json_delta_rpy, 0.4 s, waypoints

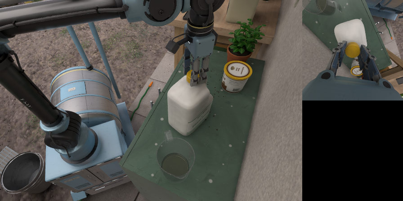R 386 538 276, 0 1 -100, -100 5 0, 45. Camera 761 313 712, -59 11 -80, 31 95 -9

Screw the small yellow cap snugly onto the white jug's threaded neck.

{"arm": {"position": {"x": -0.6, "y": 0.1, "z": -13.7}, "rotation": {"roll": 0.0, "pitch": 0.7, "yaw": -36.5}, "grip": 0.29}}
